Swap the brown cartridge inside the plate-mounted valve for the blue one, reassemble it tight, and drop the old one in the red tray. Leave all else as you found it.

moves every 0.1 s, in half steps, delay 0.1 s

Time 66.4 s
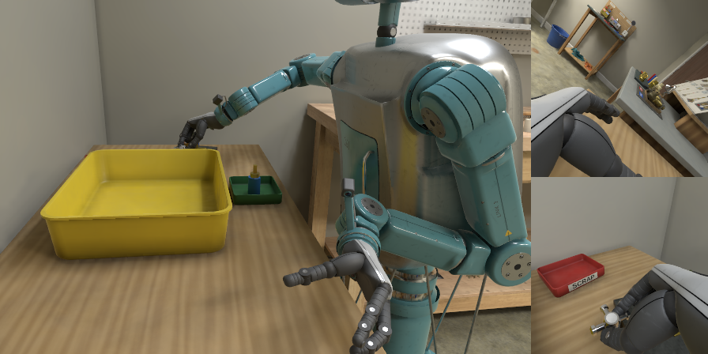C518 R445585544455577454428499569009t515529624i515561626m506545563e537527598 L524580356422513439438483576096t515512623i521394624m504394625e613590415

R500554464498496499500t501514496i502486495e431474470
R500538486498498499500t501513497i501487496
R501520498t501511497i501489497
Rt501507498i501493498
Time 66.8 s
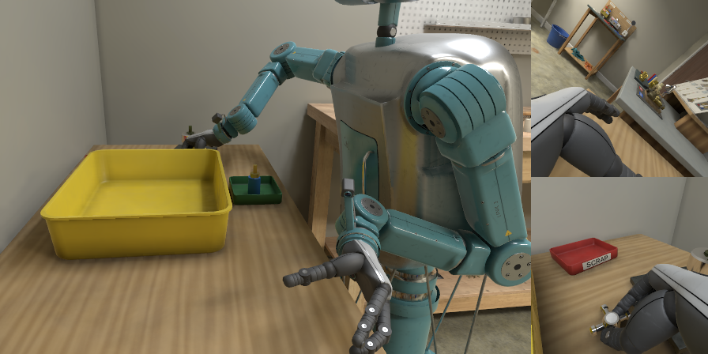C518 R446595538457577453426500567009t516529624i515561625m506545562e521520592 L524580356422513439438483576096t515512623i521394624m504394625e613590415

Rt501509498i502491498
Rt501510498i502489497
Ri501490497
Rt500504499i500496499
R499500502t500499500i500501500
Rt500499500i500501500
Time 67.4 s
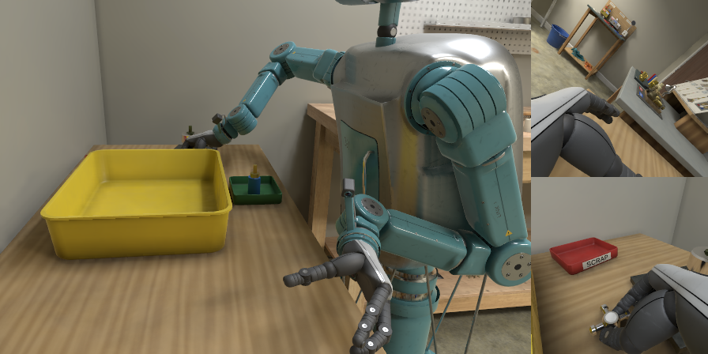C518 R446595538457577453426500567010t516529625i516562626m506545562e521520592 L524580356422513439438483576096t515512623i521394624m504394625e613590415

R499498502t500498500i500502500
R500478500t500498500i500502500
R501454503t500495500i500505500m500500501
R502440516500506500500t499491500i499511500m500500502
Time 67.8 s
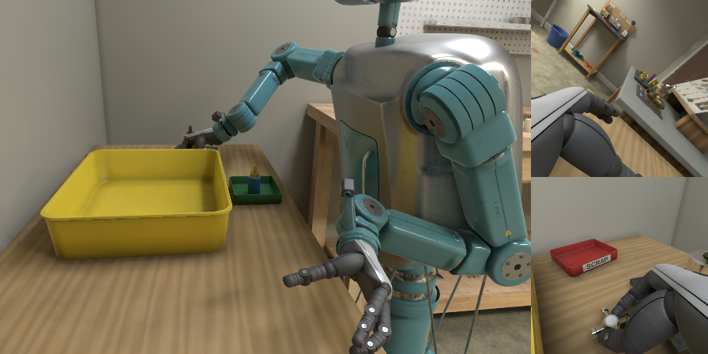C518 R446592538457577453426500567014t516526625i516565626m506545562e522520593 L524580356422513439438483576096t515512623i521394624m504394625e613590415

R502436533500512500500t499486500i499515500m500498507
R507436555500520500500t499484500i499517500m500499508
R509436573500526500500t500483500i500517500m500499508
R512438583500530500500t500490499m500500505
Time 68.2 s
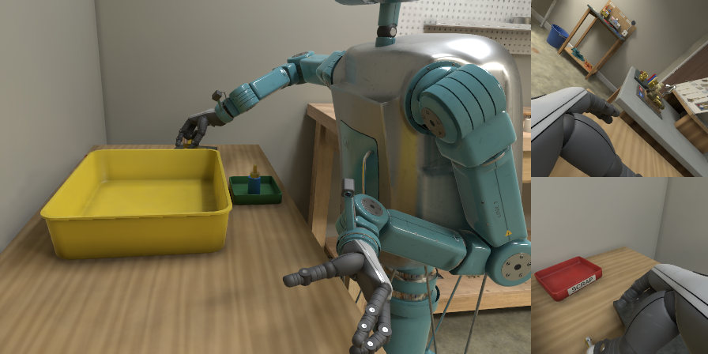C518 R447579547452577458434500575037t515511625i515582626m506543570e535525598 L524580356422513439438483576096t515512623i521394624m504394625e613590415

R513440585500532500500m500500503e553548504
R510454589502532501500
R510472593502534501500t500499500i500500499
R509490588500532500500
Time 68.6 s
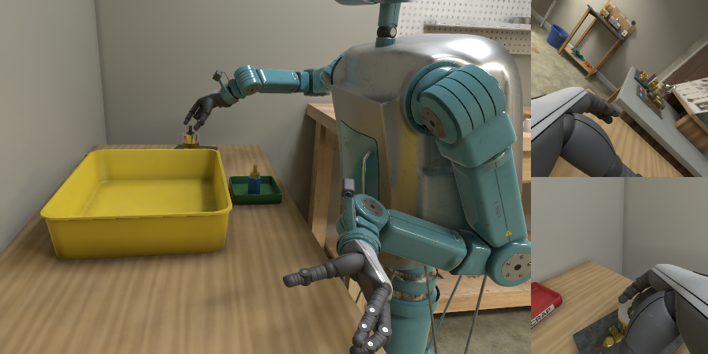C518 R449568566444577470453500588049t515503624i515591626m506543574e547537599 L524580356422513439438483577096t515512623i521394624m504394625e613590415

R508502575500528500500
R505504547502518501500
hold
hold
